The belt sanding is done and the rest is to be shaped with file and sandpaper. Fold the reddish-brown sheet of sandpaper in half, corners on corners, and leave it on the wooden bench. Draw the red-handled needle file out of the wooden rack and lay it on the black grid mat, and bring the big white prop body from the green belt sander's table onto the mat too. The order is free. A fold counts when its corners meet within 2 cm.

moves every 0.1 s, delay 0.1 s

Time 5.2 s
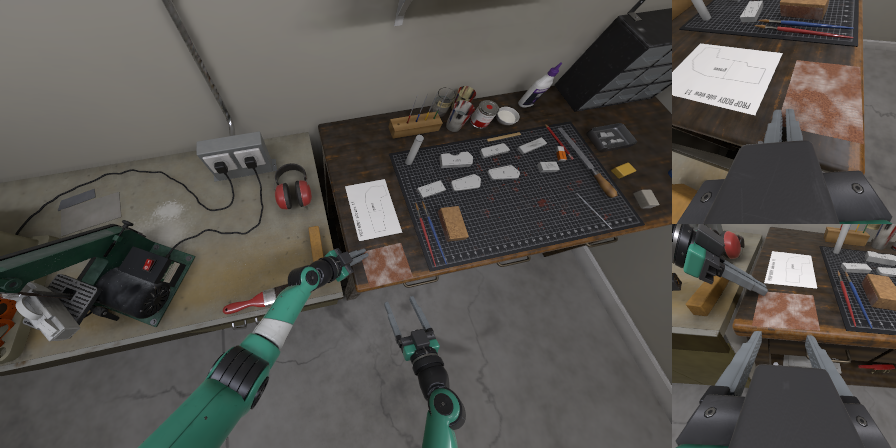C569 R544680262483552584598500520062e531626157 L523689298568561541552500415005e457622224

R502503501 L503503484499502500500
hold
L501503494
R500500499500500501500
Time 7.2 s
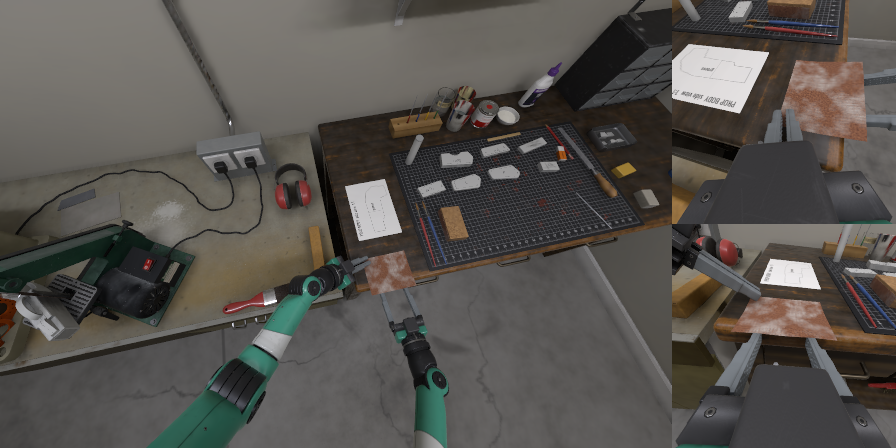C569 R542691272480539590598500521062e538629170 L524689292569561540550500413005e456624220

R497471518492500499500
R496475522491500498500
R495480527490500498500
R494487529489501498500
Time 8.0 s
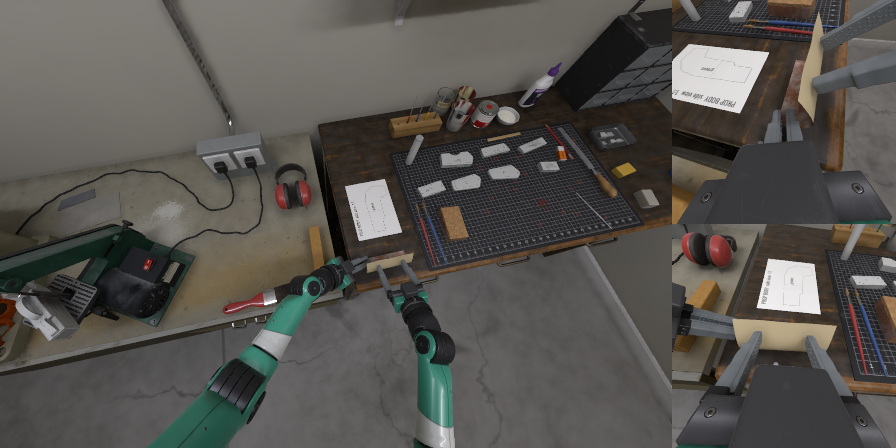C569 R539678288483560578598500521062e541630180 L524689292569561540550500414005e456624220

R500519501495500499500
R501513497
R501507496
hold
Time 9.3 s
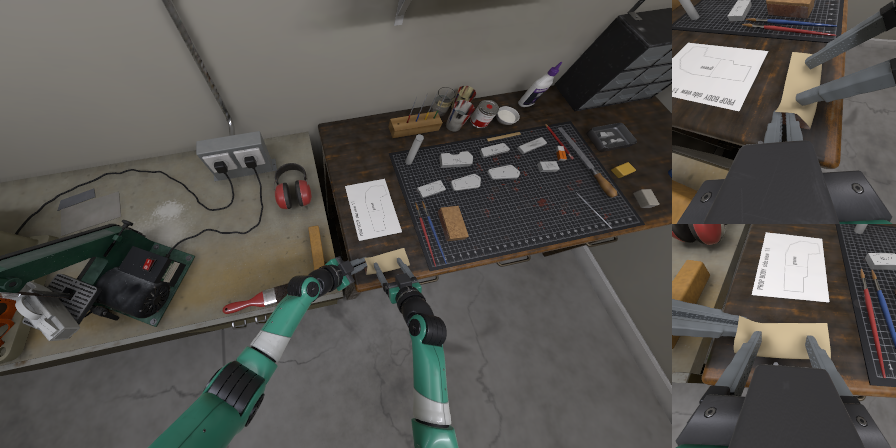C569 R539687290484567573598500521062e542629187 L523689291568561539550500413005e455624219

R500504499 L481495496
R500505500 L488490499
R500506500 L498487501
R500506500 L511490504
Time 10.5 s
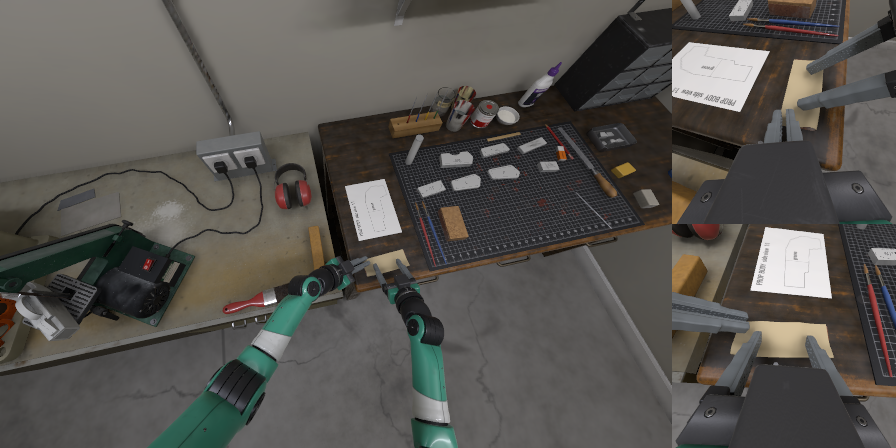C569 R539689290484567573598500521062e542629187 L524689292568561540551500414005e456624219

hold
R500495499
R501490498
R510489494500498500500
R519494490500496500500
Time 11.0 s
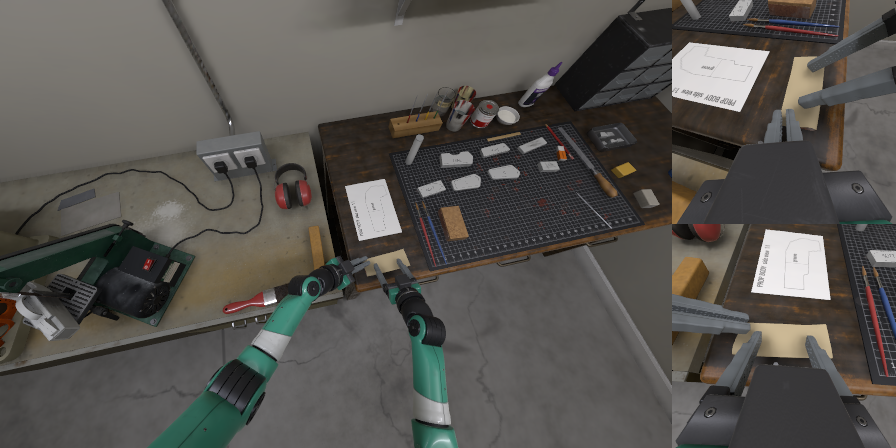C569 R539687290484567573598500521062e542629187 L524689292568561540551500414005e456624219

R518502491
R509508495
R502511498
R500510500
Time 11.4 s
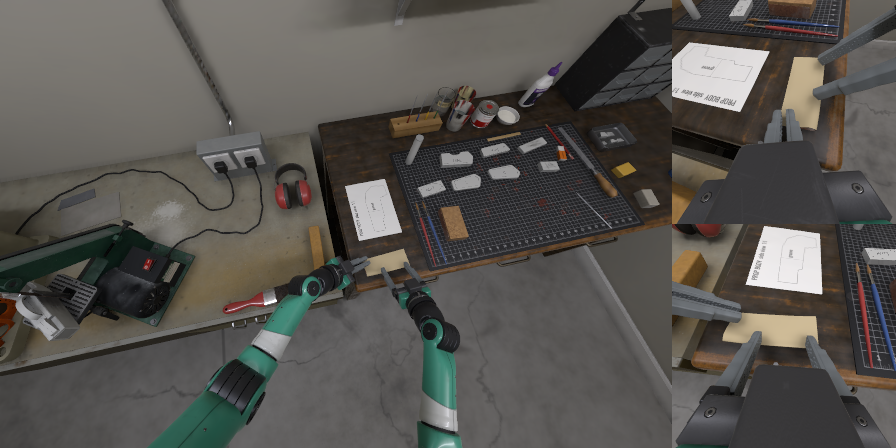C569 R544688287482567572597500524062e543630185 L524689292568561540551500414005e456624219

hold
hold
R500497499
R497491498
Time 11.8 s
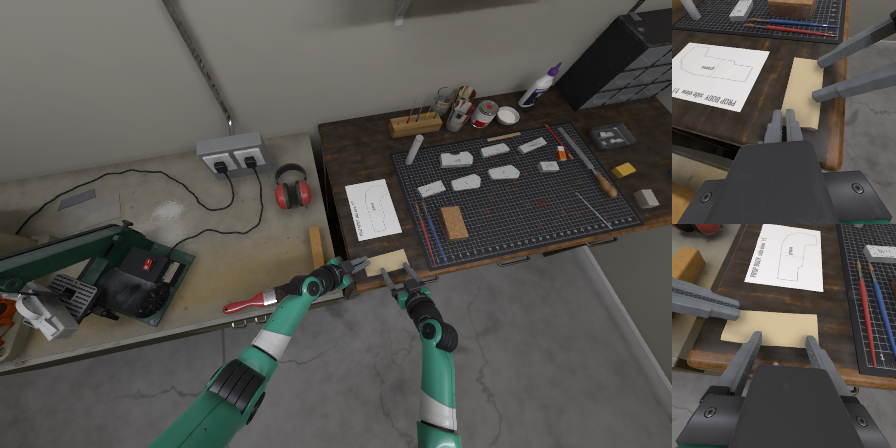C569 R544690287482566572597500524062e543630186 L524689292568561540551500414005e456624219

R482489495
R468493491
R470502491
R484508496
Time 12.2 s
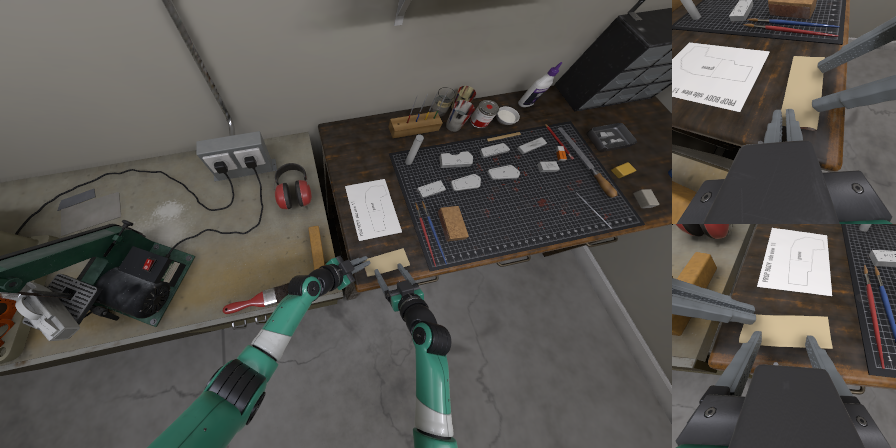C569 R537687285482567572597500524062e542630183 L524689292568561540551500414005e456624219

R496510499
R499509500
hold
L499501499
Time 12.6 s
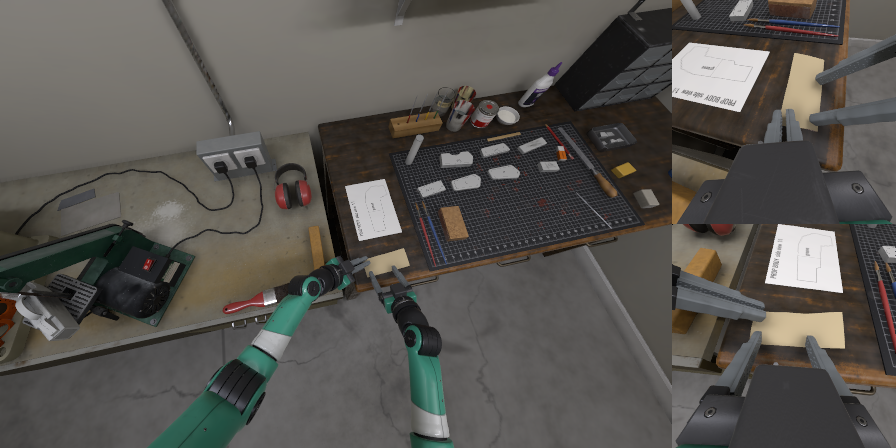C569 R535690285482567572597500524062e541630182 L524689292568561540551500414005e456624219

R500496499 L498496499
R500488498 L497489498
R503477495502500500500 L494481497501500499500
R505470490505500501500 L490477496502500497500
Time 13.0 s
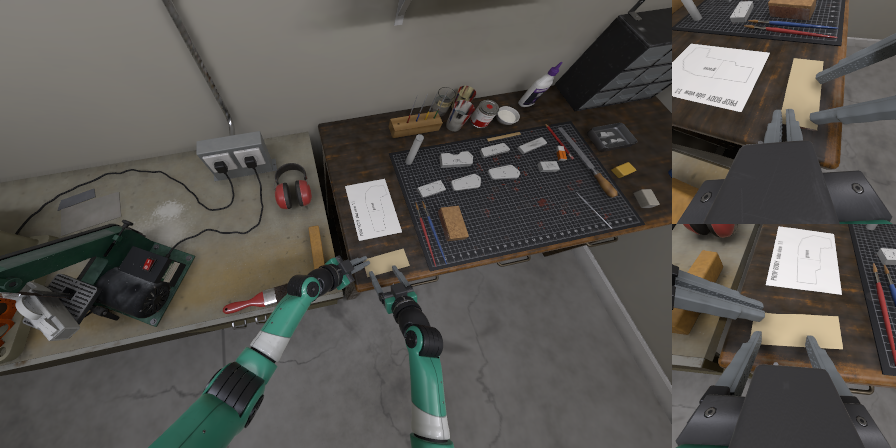C569 R535687284482567572597500524062e541630181 L523687292568561540551500414005e455625218

R507466486506500502500 L487476494502500496500
R507466485507500502500 L487476493502500496500
R507468488506500501500 L488479494502500497500
R505474491506500501500 L488484495
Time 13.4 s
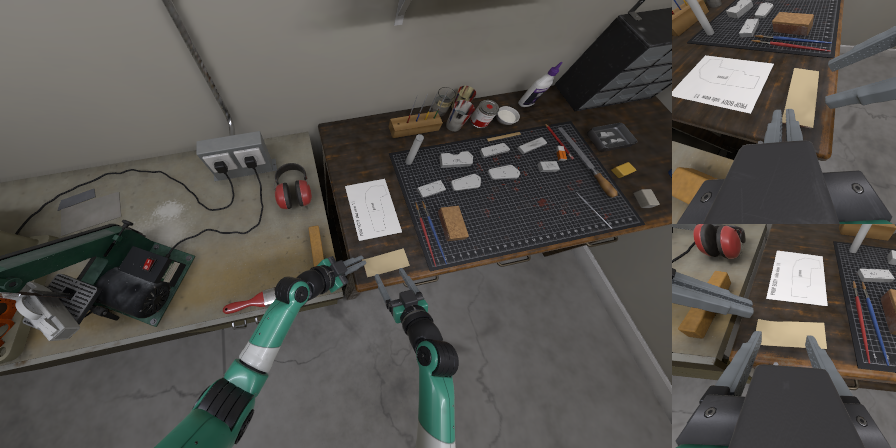C569 R537675280481561577597500524062e540630173 L519678290570558541551500414005e451627212

R503483495 L492490497501501498500
R501492498
R501498500
L500500500500500500500
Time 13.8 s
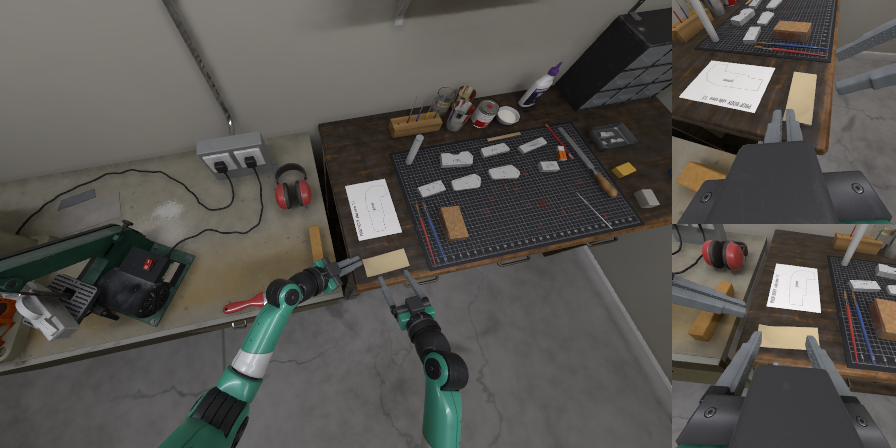C569 R538669278480558579597500524062e539629169 L516675289572556541550500413005e448628208

hold
hold
R500499500
R500495500e500495500 L500496500e500495500
R500487500e500487500 L500487500e500487500
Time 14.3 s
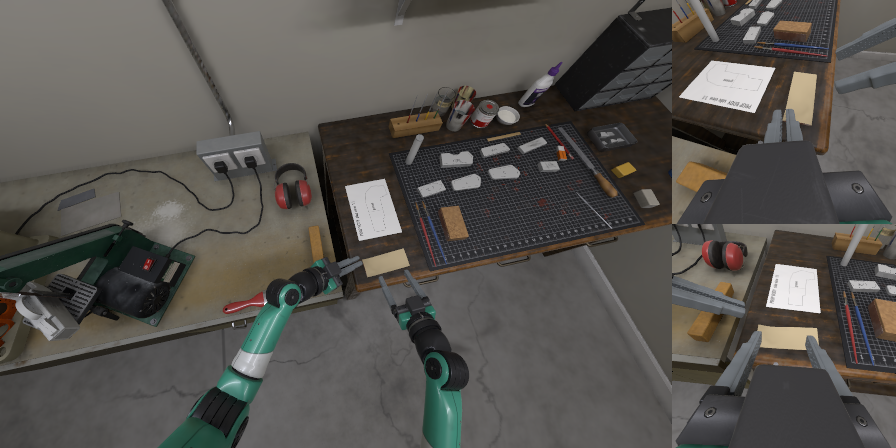C569 R539669278480558579597500524062e539629169 L516675289572556542550500413005e448628208

R500478500e500479500 L500477500e500479500
R500471500e500475500 L500471500e500475499
R500470500e500474500 L500470500e500475499
R500472500e500475500 L500473500e500475500
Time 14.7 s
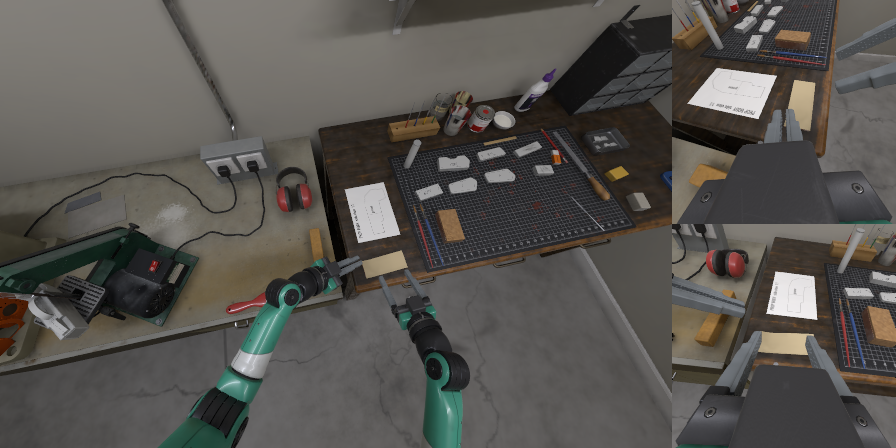C569 R539666277480558579597500524062e539628169 L516671288572556542550500413005e448627208

R500476500e500475500 L500476500e500475500
R500481500e500475500 L500481500e501475501
R500489500e500483500 Le501482501
hold
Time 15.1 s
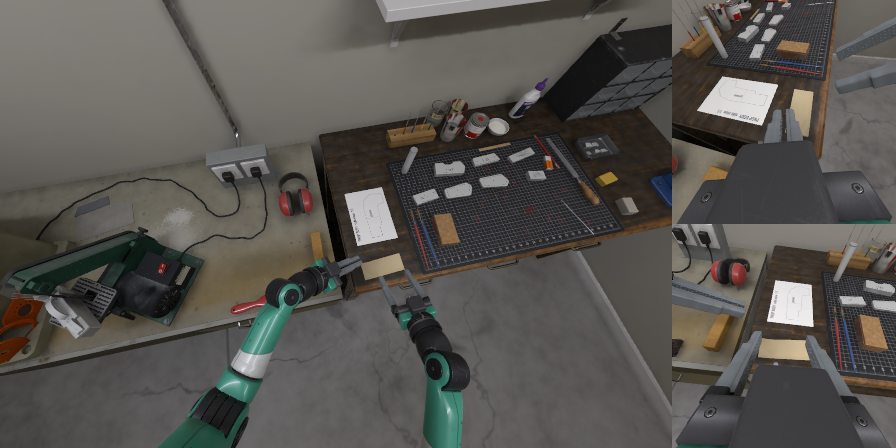C569 R539665280480558579597500525062e540626172 L517670291572556542550500414005e449625210

L500500500
hold
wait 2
R503500499501501500462 L486498495500496500540
R507500498501502500500 L468496490500492499540
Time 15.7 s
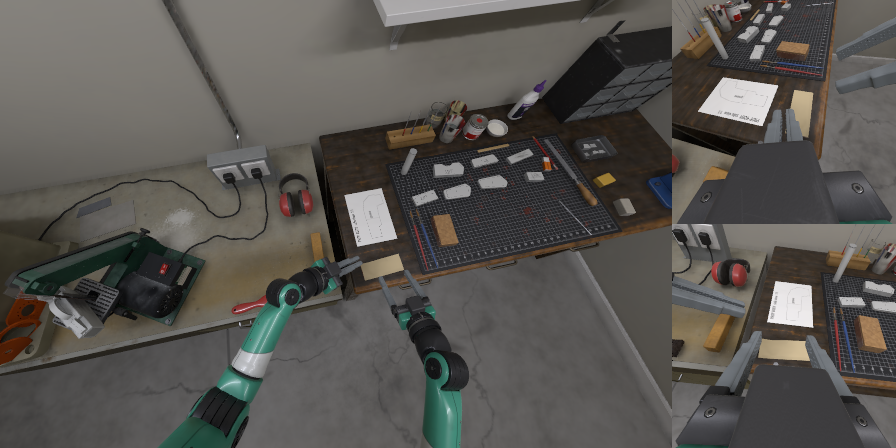C569 R539666280480558579597500525062e540626172 L517672291572556542550500414005e449625210

R512500496501504500500 L443495483500486500540
R516500496502505500500 L427494480500482501538
R519500496502506500500 L417493477500478503500
R520500495502506501500 L413492476500475505500
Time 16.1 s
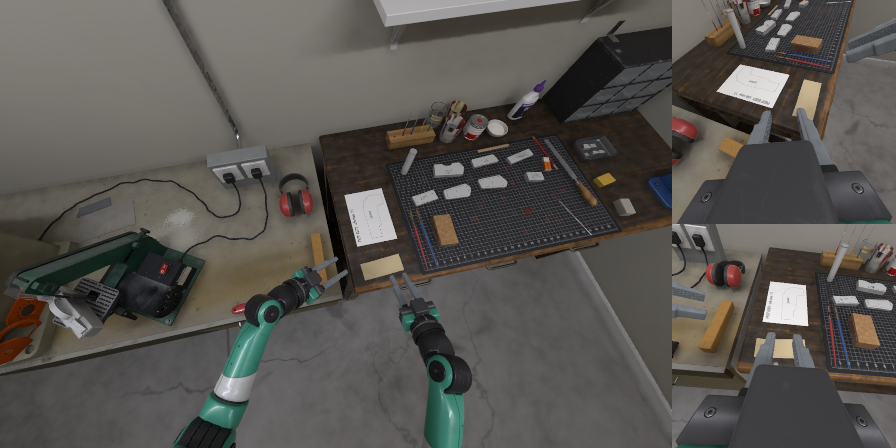C569 R543666279483556581598500521024e539626170 L500670286565556551562500422042e443627196

R521499495502507500500 L412491476500473507500
R520500495502507500500 L411491476500471508500
R520500495502507500500 L410490476499469508500
R520500496502506500500 L409489475499467508500
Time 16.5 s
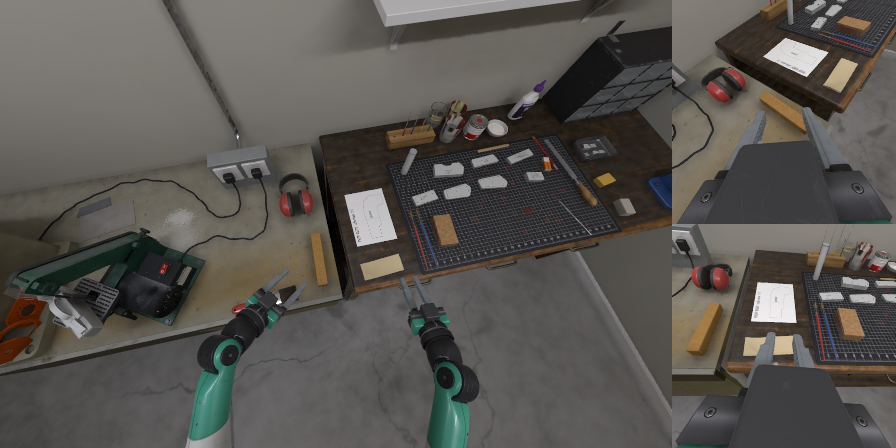C569 R550666277489554583599500513024e537626169 L468667277542560568583505445051e444624175

R520499495502506500500 L408488474499466508500
R520500495502506500500 L407488473499464508500
R520500495503507500500 L407488472499463507500
R521500496503507500500 L407488471500463506500
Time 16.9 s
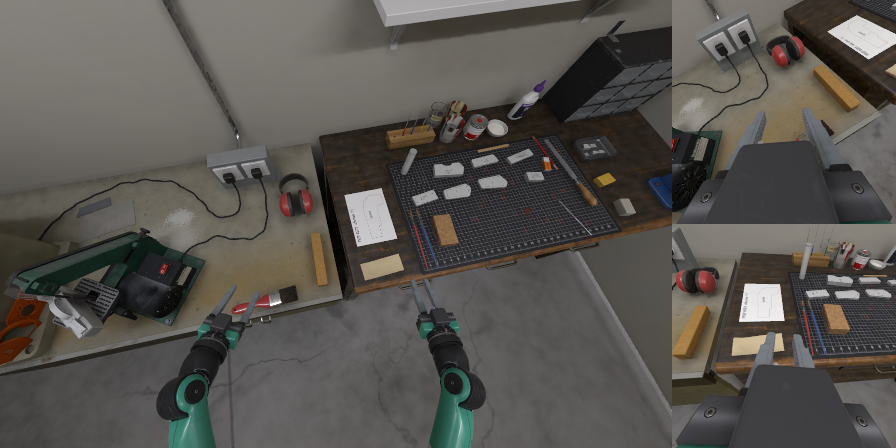C569 R557666276495552585600500506024e536625168 L436663268506563577598513482051e457619165

R520500495502507500500 L407488469501464506500
R520499495502507500500 L408488467502464505500
R520500495502506500500 L409487465504465504500
R520500495502506499500 L410487464505467503500
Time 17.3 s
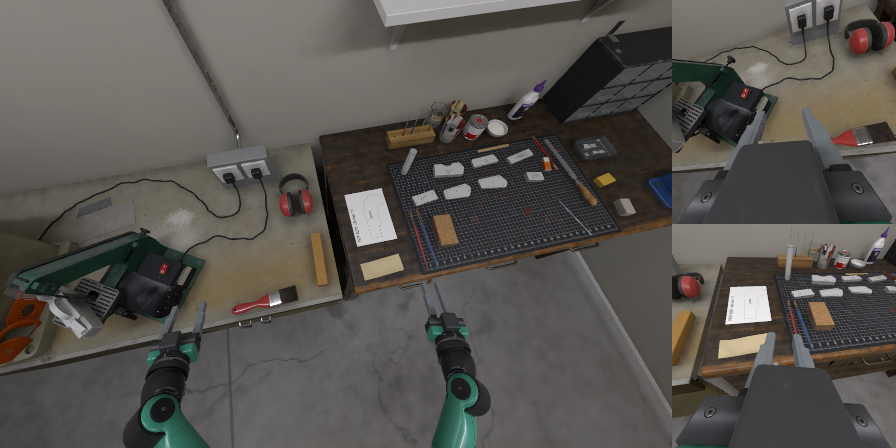C569 R564666274502549587600500498024e534625168 L404658258469562572595518525051e470619174

R520500495502506500500 L411487464507469503500
R520499495503507500500 L412486464509472502500
R520500494503507500500 L412486468512474500500
R519500495503507499500 L414485474514477499500
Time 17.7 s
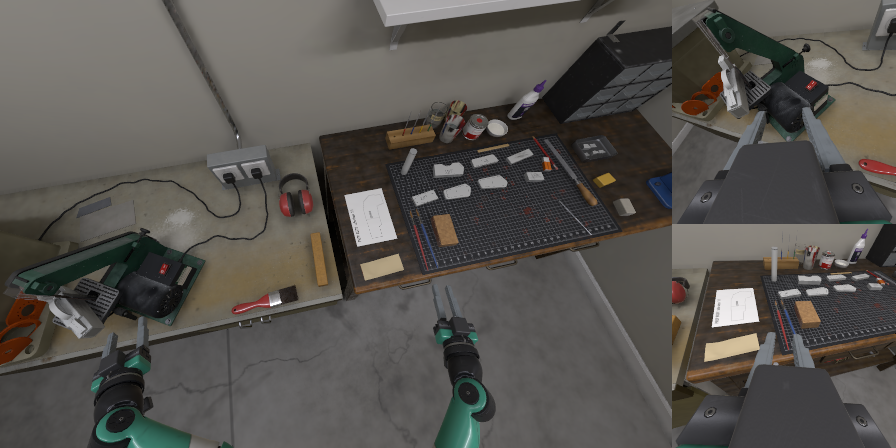C569 R572666272509546588600500490024e533625168 L372654246442555561578517560051e466623188

R516500495502506499500 L427488487513482497500
R513499497 L444492497511488496500
R508500498 L468496503507494497500
R504500499500501500500 L485498502
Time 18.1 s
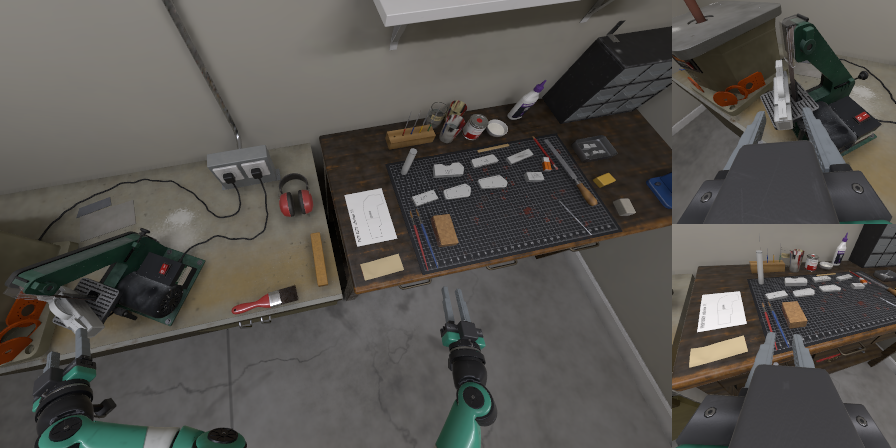C569 R578666271515544589599500483024e532625169 L346649239431548554563503577051e448627195

hold
R500500500
hold
L499501501
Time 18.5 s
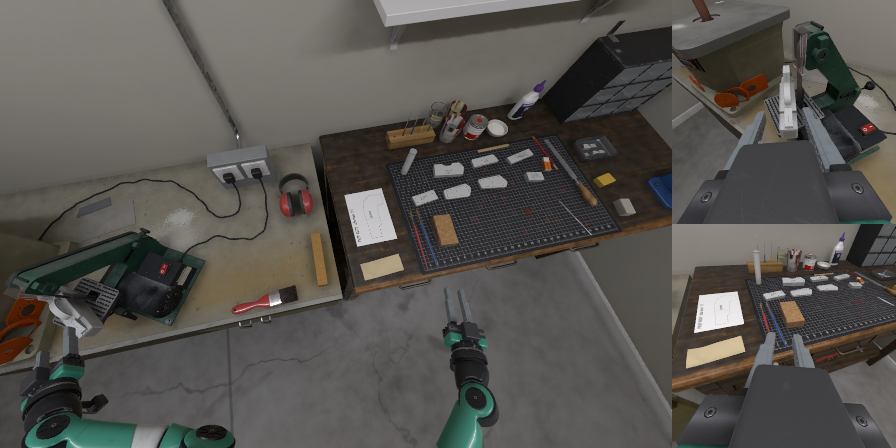C569 R579666270516544589598500482024e532625169 L342649240430547554561500579051e445627195

L496506504500500499500
L491513509499500498500
L485522514498501498500
L481528518498501497500
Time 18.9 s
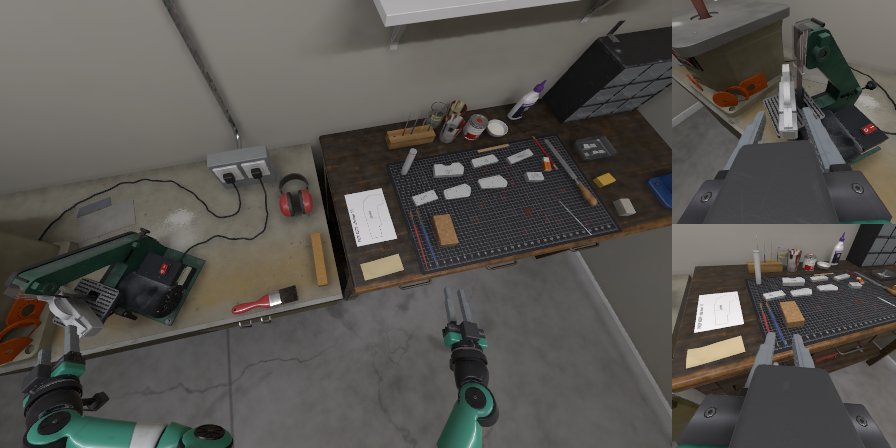C569 R579666270516544589598500482024e532625169 L341651241431548554561500579051e443627196

L480529519498501497500
L481527518497501497500
L483524515497501497500
L485521512497500496500
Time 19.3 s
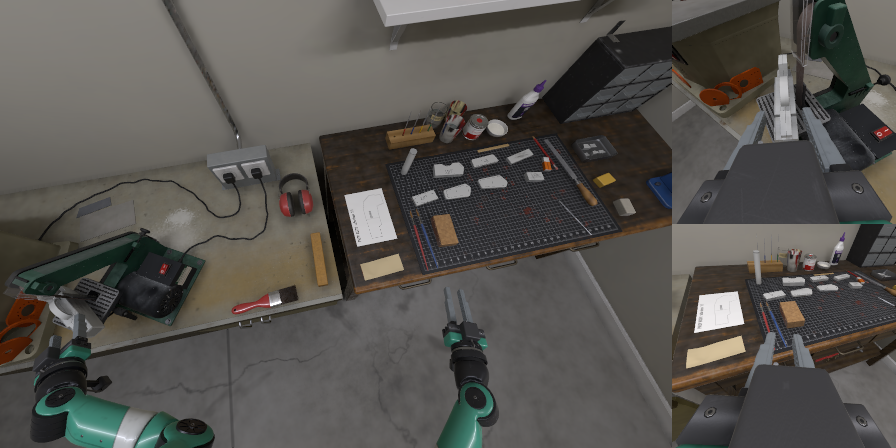C569 R579666270516544589598500482024e532625169 L334661248433551554563500578051e434626198

L487520511497500496500
L488518510497500496500
L490516509497500497500
L492511507498500498500
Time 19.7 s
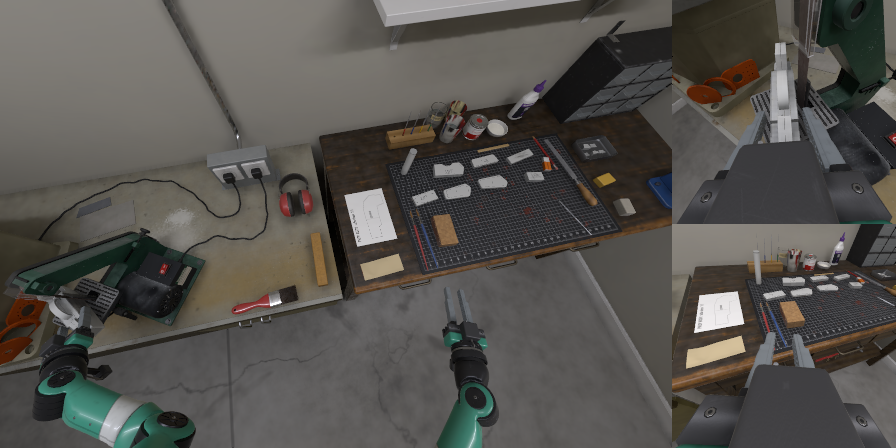C569 R579666270516544589598500482024e532625169 L329668252436556552563500578051e426625201

L495507504
L498503501499500499500
hold
L500500500
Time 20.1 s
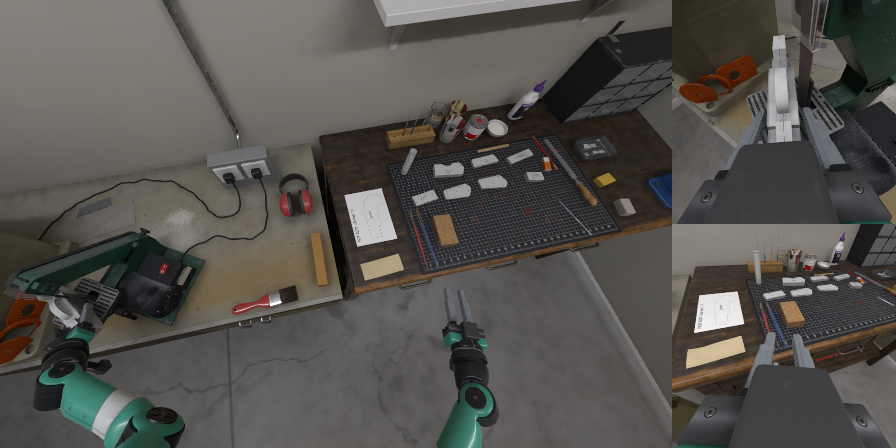C569 R579666270516544589598500482024e532625169 L326671254437558551563500578051e422624203

hold
L500500500500500500460
L500500500500500500460
L500500500500500500460
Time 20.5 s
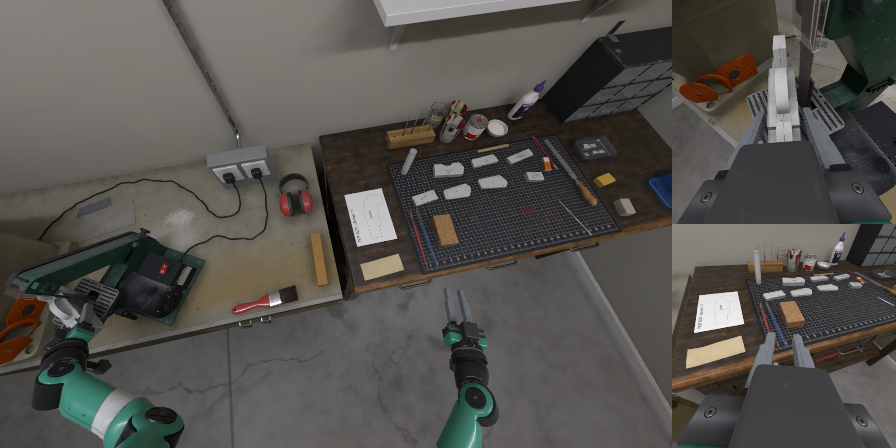C569 R579666270516544589598500482024e532625169 L326671254437559551563500578051e422624203

L500500500500500500460
L500500500500500500490
L500500500500500500490
L500500500500500500490
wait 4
L500496498501500501500
L500492495
L504487488502500502500
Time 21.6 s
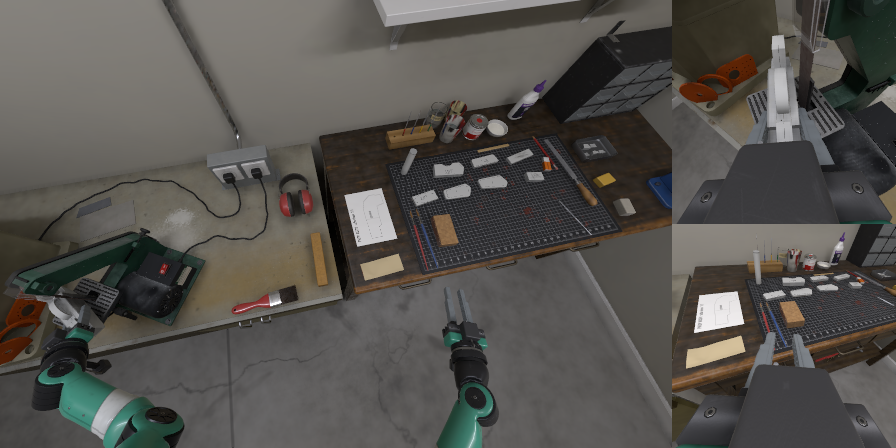C569 R579666270516544589598500482024e532625169 L326671254437559551563500578037e422624203

L510485481502500503500
L520487471502500503500
L527489464502500503500
L532491460502500502500
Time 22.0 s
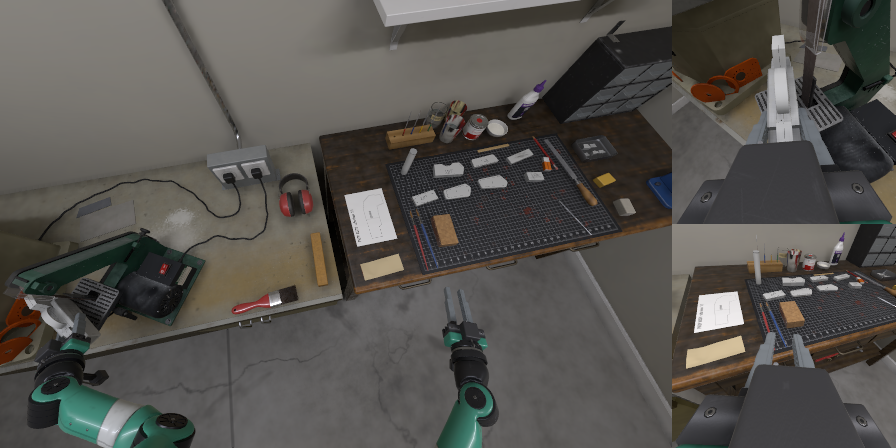C569 R579666270516544589598500482024e532625169 L330667248435556552563500578037e428625200

L535492460501500502500
L545494466497500502500
L557495476493501502500
L569498495491504500500
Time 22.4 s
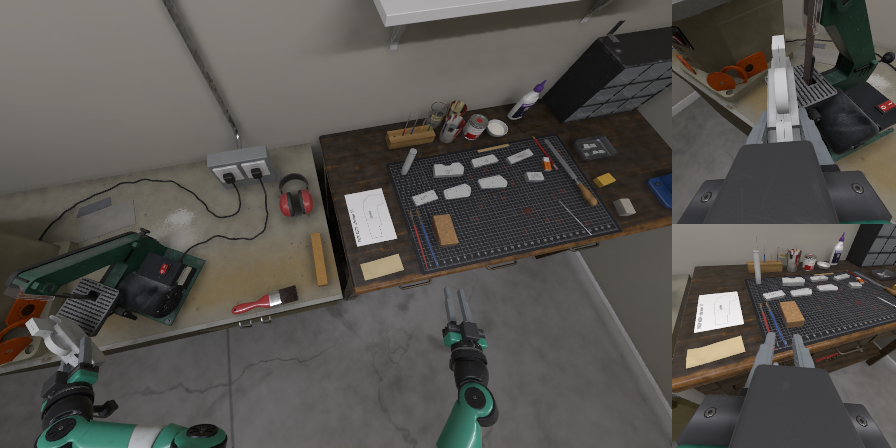C569 R579666270516544589598500482024e532625169 L343664234434554552563501578037e444627196

L575500512491508498500
L577502526493512495500
L578502533494515494500
L578503536495518494500
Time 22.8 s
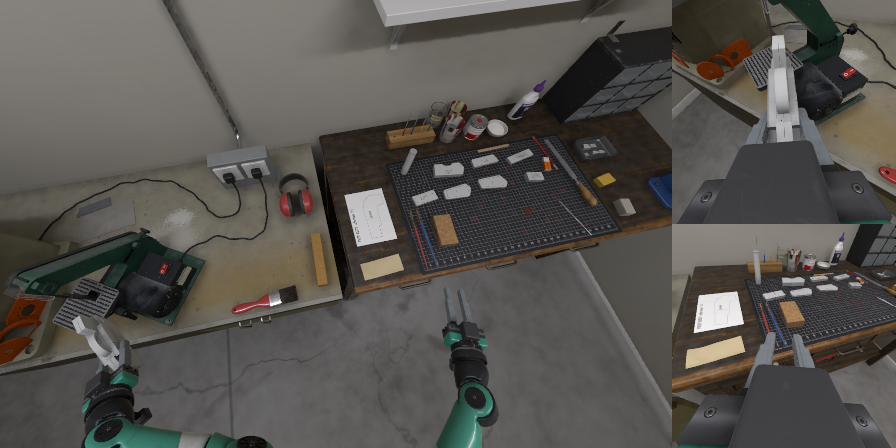C569 R579666270516544589598500482024e532625169 L369663235439561551569509572037e466623191

L578503537496521494500
L579505537497524493500
L580507536498526493500
L581510534498527494500
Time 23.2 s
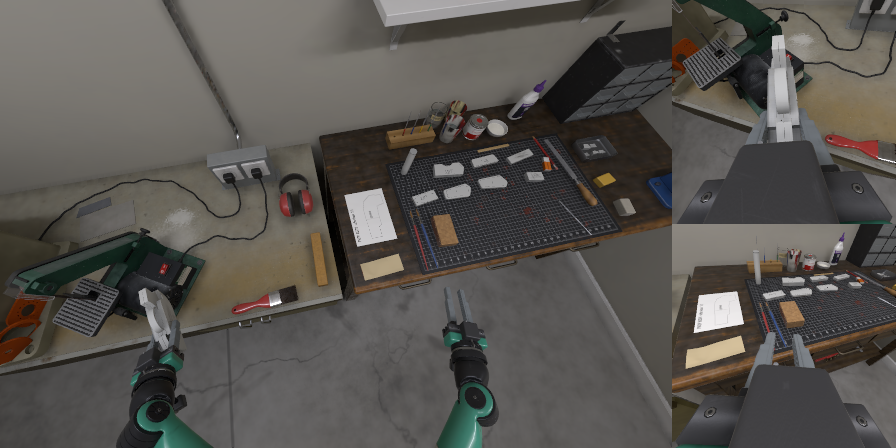C569 R579666270516544589598500482024e532625169 L396665248457569559584507554037e471618175

L582512532499528495500
L583514531500528496500
L583516529501528496500
L584517527502527497500
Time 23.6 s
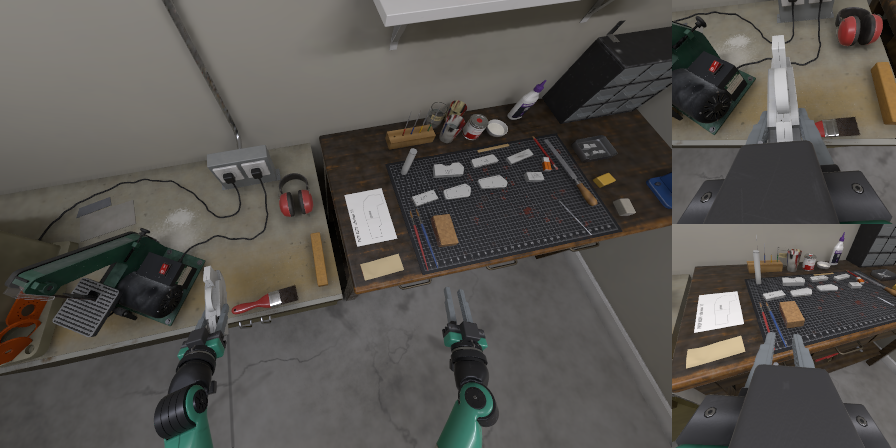C569 R579666270516544589598500482024e532625169 L425669259482572567597502523037e455617161

L584518526504526497500
L584517525506524497500
L584517524508523497500
L584515523511522497500
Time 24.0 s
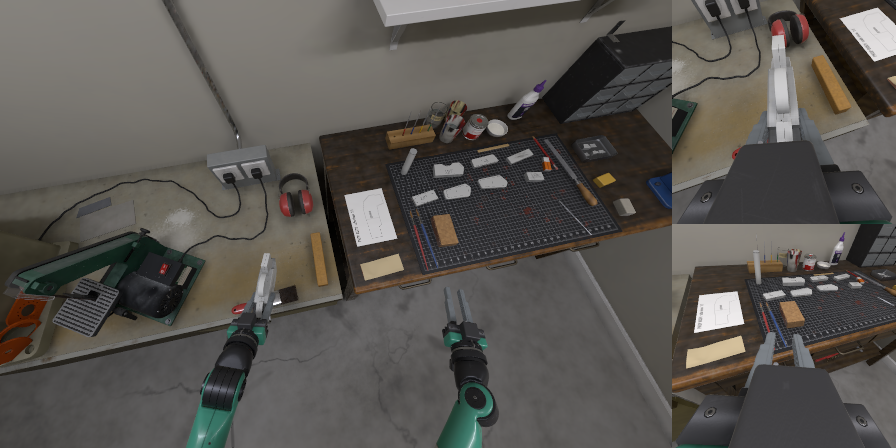C569 R579666270516544589598500482024e532625169 L453675269506569572600500493037e436621166

L582514521513521497500
L571510516513518496500
L556507511510515497500
L534504505506510498500
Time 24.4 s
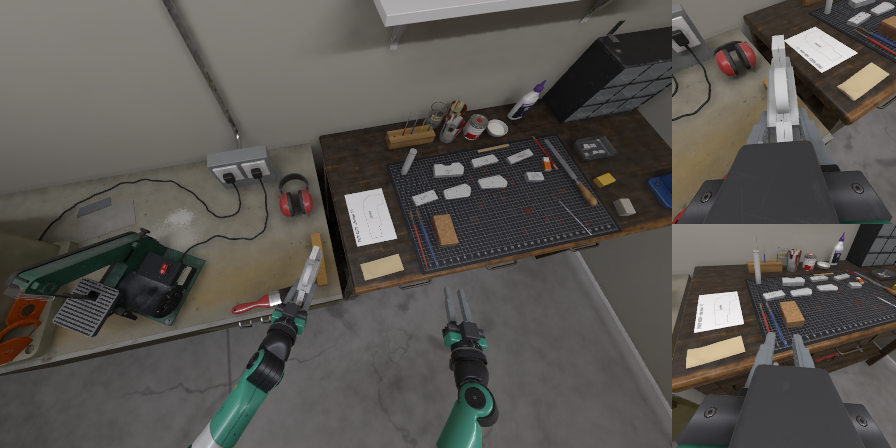C569 R579666270516544589598500482024e532625169 L481680277526558577595500469037e433625181

L516502502503505499500
L505501500
hold
hold
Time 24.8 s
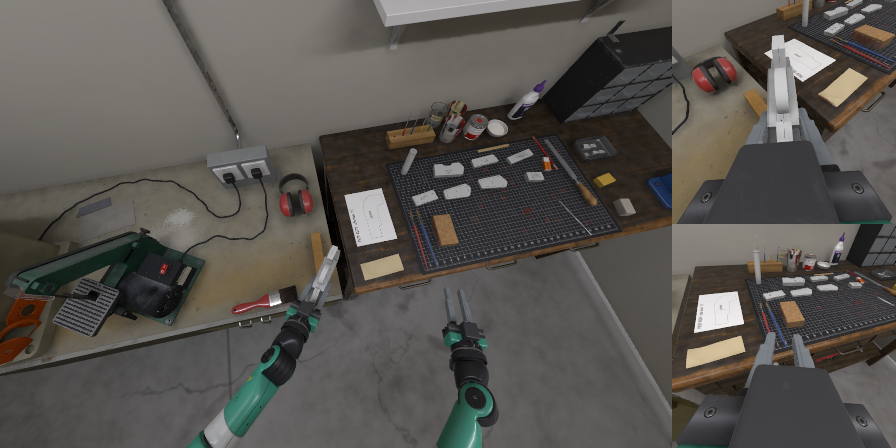C569 R579666270516544589598500482024e532625169 L490681278533553578592500461037e435626185

B500499501
B502496504
B507490510
B513483517
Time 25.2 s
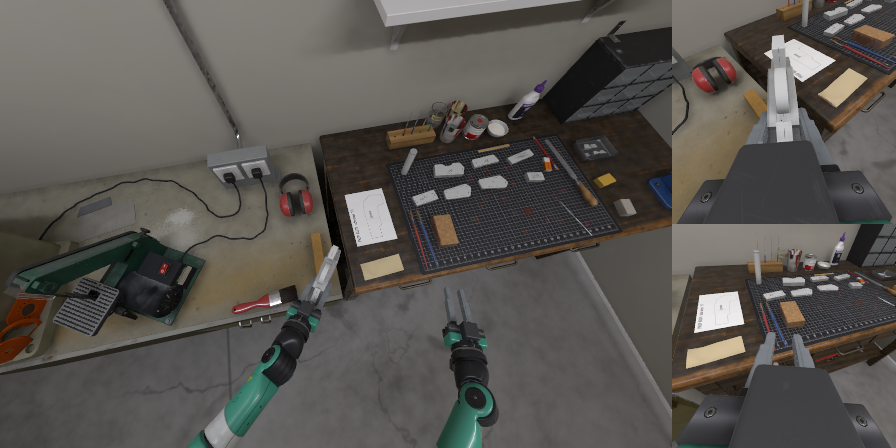C569 R579666271516544589598500483024e532625169 L490681278533553578592500461037e435626185

B518476524
B523469531
B528463538
B532457544
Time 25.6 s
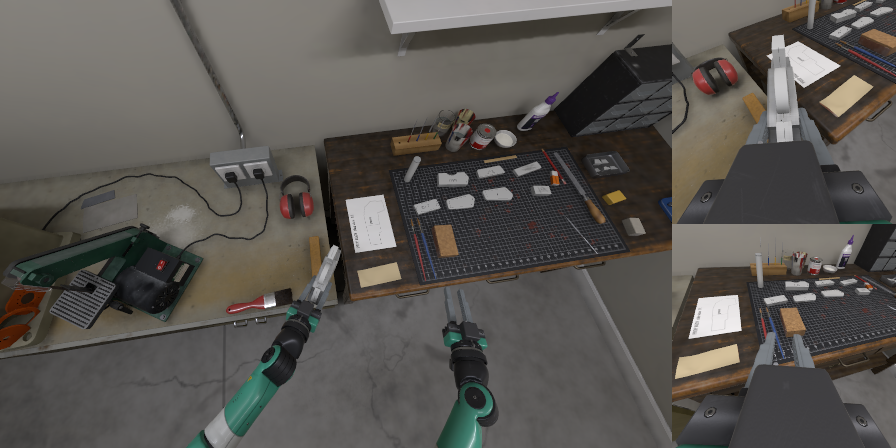C569 R581669269516544588598500482024e535628168 L493684277534553578592500460037e437628184

L500499501 B535453549
B539449553
B542447556
B544444558
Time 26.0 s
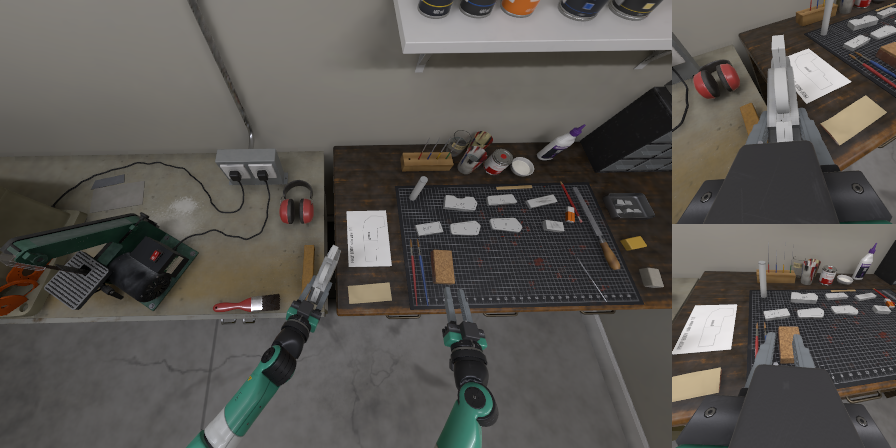C569 R583670271514544589599500484024e539629168 L494685277532553579593500463037e441630182

B545443560
B545442561
B545442561
B544443559
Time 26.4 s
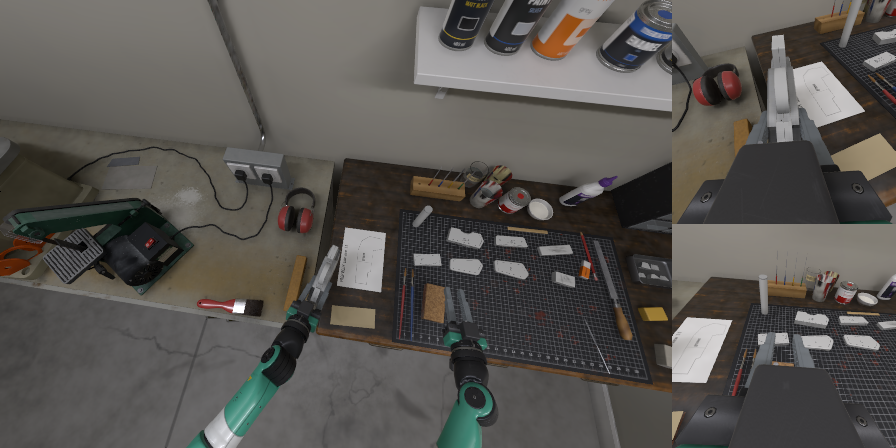C569 R581670275513544589599500485024e538629172 L492685280531553579593500464037e440630184

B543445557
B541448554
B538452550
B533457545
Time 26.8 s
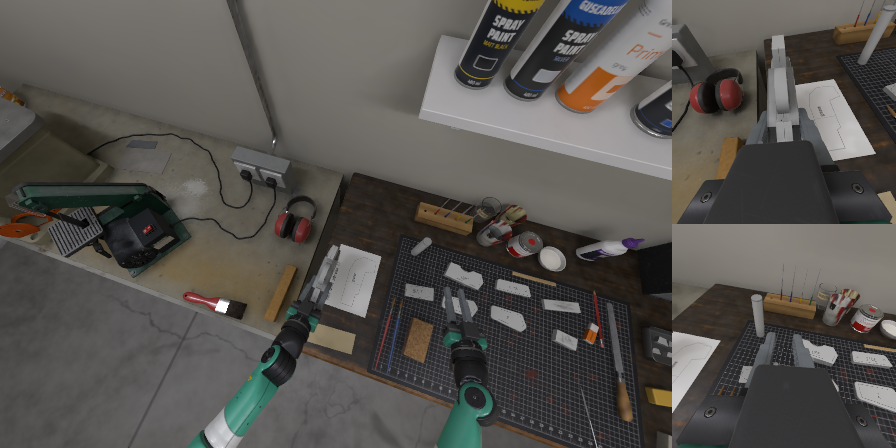C569 R581668272515544589599500484024e536628170 L492684279532553578592500462037e438628185

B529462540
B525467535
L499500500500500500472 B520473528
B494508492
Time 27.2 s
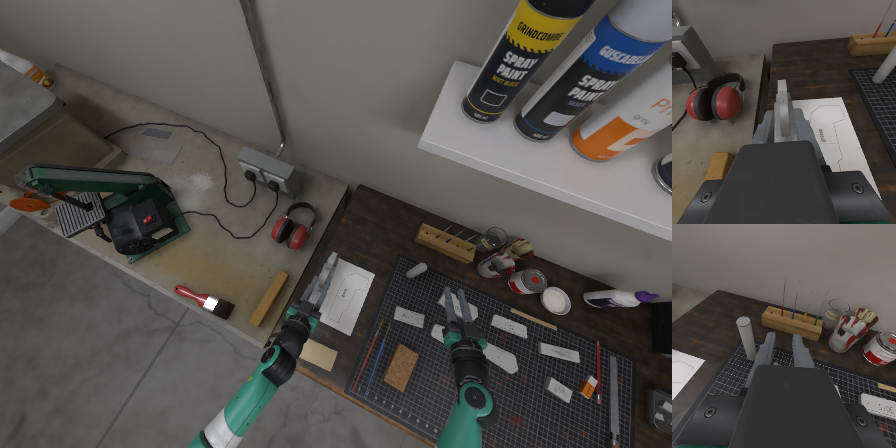C569 R581670270513544589599500485024e539629168 L492685275531553579593500463027e441629180

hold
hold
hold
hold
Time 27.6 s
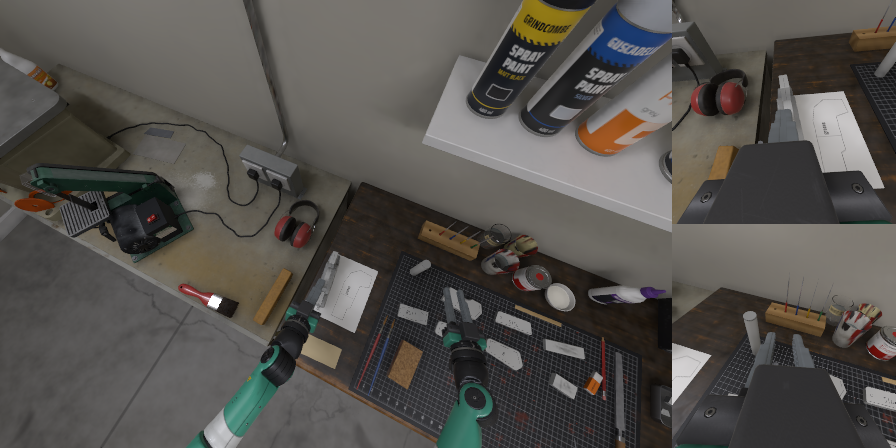C569 R577670268516544588598500482024e531629168 L488685277534553578592500460000e434629184

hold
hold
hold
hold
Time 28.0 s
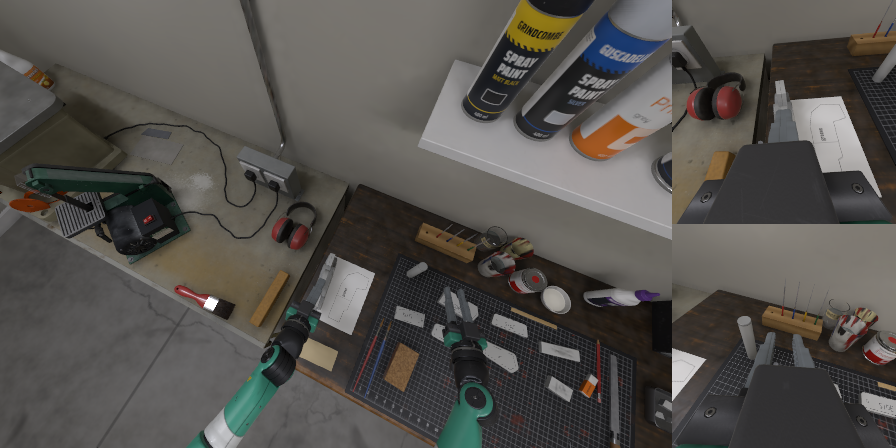C569 R578669269516544588598500482024e531629167 L489685277534553578592500460000e433629183

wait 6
L500500500499499500540
L500500500499498501540
L500500499498496501540
L500501499497495501538
